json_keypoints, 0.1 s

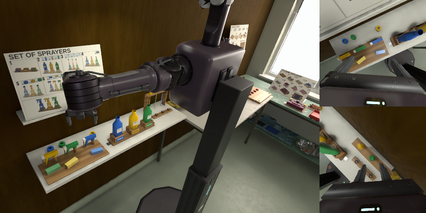R 549 -317 1037, 24 29 -93, 76 -65 0, 38. L 423 396 1051, 23 -13 -96, -50 -87 0, 110. Base. Camera -351 731 1691, 55 -65 -53, -70 -70 13
{"right": {"points": [520.3, -351.3, 1148.4, 527.4, -297.9, 1037.3, 571.5, -336.1, 1037.1]}, "left": {"points": [395.7, 412.1, 1166.7, 390.4, 340.1, 1050.9, 455.6, 452.6, 1051.0]}, "base": [0.0, 0.0, 0.000]}

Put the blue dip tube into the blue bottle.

{"right": {"points": [535.3, -384.3, 1136.0, 542.6, -334.6, 1023.2, 584.4, -375.3, 1023.0]}, "left": {"points": [395.8, 411.9, 1166.6, 390.5, 339.9, 1050.9, 455.6, 452.4, 1050.8]}, "base": [-0.1, 0.0, 0.000]}
